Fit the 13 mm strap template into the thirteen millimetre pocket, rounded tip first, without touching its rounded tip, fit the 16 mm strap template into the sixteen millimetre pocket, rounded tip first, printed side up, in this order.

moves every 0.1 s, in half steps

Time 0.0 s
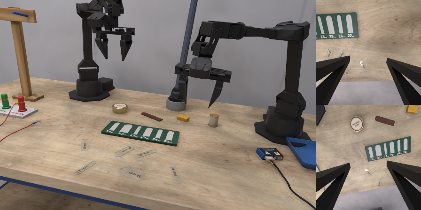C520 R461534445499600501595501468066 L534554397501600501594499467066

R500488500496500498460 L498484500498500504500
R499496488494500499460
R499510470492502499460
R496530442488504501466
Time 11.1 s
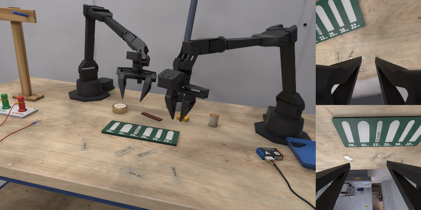C520 R478567434484578440598508484066 L520567396493599486581497442024

R463410530546504481500 L425560498480540516500
R463414530544504481500 L426564500482538516500
R461420530544504481500 L427566497482538516500
R461430528545504483500 L432566499484534516500
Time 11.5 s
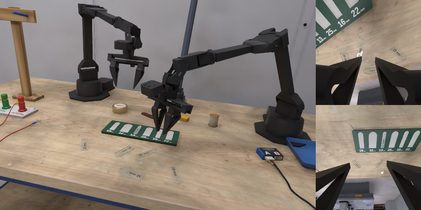C520 R471557440489594467599507485066 L507579395480596478565496424024

R460442526547502485500 L440564500486532516500
R464448522543502488500 L454552499489522513500
R470454519539502488500 L470536499493514509500
R478464516529502491500 L482516498497508506500
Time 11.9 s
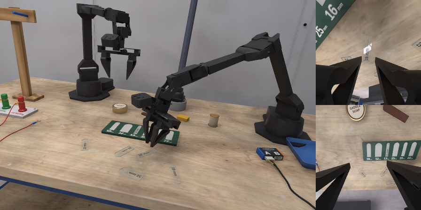C520 R464550444494600493599505486066 L499590395471593476554495416024

R485472512519502494500 L490502499
R494478505510502495500
R500484500
hold
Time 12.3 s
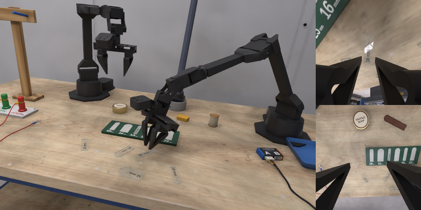C520 R462548446496600503599505485066 L499591395470592476553495415024

hold
L496496500
L496502500
L494510503
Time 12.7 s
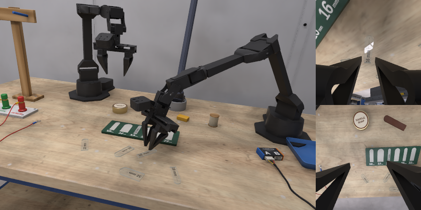C520 R462548446496600503599505485066 L499592395470592476553495415024

L494518503500500504500
L494518501
L496514500
L496506498
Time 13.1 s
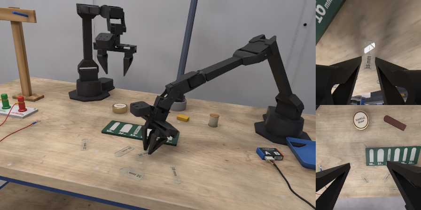C520 R462548446496600503599505485066 L498596396470592476553495415024

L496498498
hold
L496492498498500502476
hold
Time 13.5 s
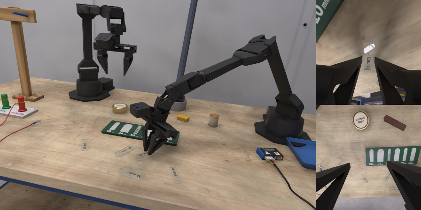C520 R462548446496600503599505485066 L499597395470592476553495415017

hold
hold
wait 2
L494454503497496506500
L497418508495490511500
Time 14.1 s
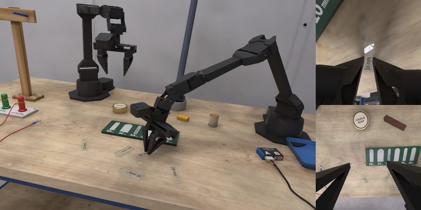C520 R462548446496600503599505485066 L499597395470592476554495416015

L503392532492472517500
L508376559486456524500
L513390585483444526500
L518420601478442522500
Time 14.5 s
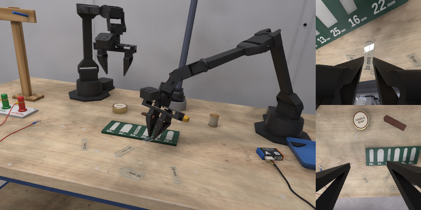C520 R462548446496600503599505485066 L501586402471589465572497431015

L524458598476442517500
L531488589475442513500
L526498576477444512500
L519506564479450512500
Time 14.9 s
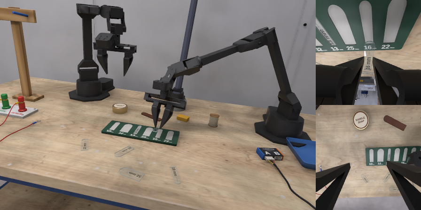C520 R462548446496600503599505485066 L506585419481582445593498465015

L511516547483466508500
L503514528488480505500
L497504512
hold
